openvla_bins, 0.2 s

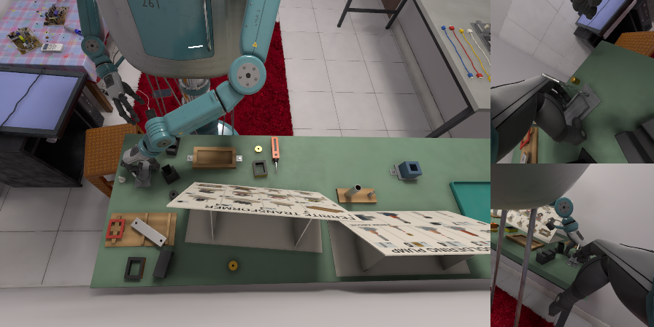R -373 -186 825, 45 59 67, 12 70 -70, 96, tips 15 -12 123, 21 106 124, 4 106 125. L -346 21 807, -4 57 82, 100 -5 8, 24, tips 16 -20 106, 16 -74 108, 6 -44 74. Base. Camera 1558, 6 -42 -90

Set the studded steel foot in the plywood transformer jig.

128 128 128 128 128 128 255 128 128 128 128 128 128 128 128 128 128 128 128 128 128 128 24 129 122 127 129 134 126 128 128 127 128 128 128
